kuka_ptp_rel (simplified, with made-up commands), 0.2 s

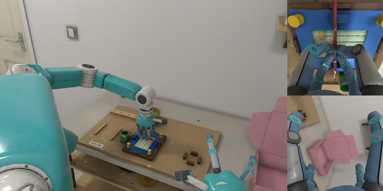R joints 14 47 19 125 94 -65 46, 438 -284 361, 59 78 -22, 78 -48 40, 126, tips 0 -73 123, 72 0 123, 0 72 123, -72 0 123. L joints 61 46 -66 88 -106 83 -43, 496 232 61, 1 0 -100, -9 -100 0, 7, tips 0 9 122, 10 0 122, 0 -11 122, -11 0 122. Torso joints 477. Base. Camera 104 -590 771, 37 80 -48, 91 -41 1

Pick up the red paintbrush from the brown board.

R: PTP_REL {A1 -0.05, A2 0.00, A3 0.07, A4 0.05, A5 0.04, A6 -0.01, A7 0.00}
L: PTP_REL {A1 0.00, A2 0.03, A3 0.00, A4 0.10, A5 -0.02, A6 0.01, A7 0.07}
L: GRIP(14.8)
L: SET_thumb({thumb_x 0.0, thumb_y 1.4, thumb_z -0.1})
L: SET_index({index_x 1.4, index_y 0.0, index_z -0.1})
L: SET_middle({middle_x 0.0, middle_y -1.5, middle_z 0.0})
L: SET_ring({ring_x -1.5, ring_y 0.0, ring_z -0.1})
